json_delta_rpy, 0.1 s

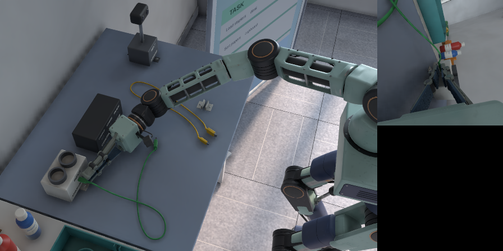R 748 259 44, 38 91 -18, 5 17 98, 9. Base. Camera 316 782 1077, 17 -59 -79, -96 -28 0

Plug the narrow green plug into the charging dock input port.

{"arm": {"grip": 0.16}}
